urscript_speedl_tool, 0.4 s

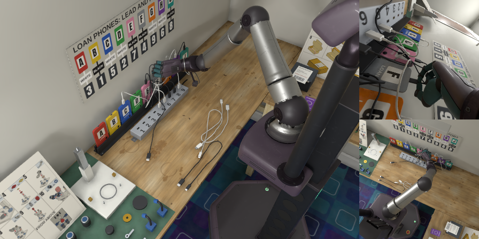R -121 991 1154, -82 25 52, -57 -17 -81, 0, tips 17 38 105, 21 50 107, 7 44 65, -10 41 58, -21 41 52. Base. Camera 1168, 0 76 65, 100 0 0

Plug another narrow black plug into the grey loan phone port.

speedl(in_tool([-0.003, 0.002, -0.003, 0.00, 0.00, 0.00]), a=5)
rq_move(255)
set_thumb([-0.001, -0.008, 0.003])
set_index([0.000, 0.009, 0.004])
set_middle([0.000, 0.001, 0.008])
set_ring([-0.001, 0.000, 0.002])
set_little([0.001, 0.000, 0.003])
set_base([0.000, 0.000, 0.000])
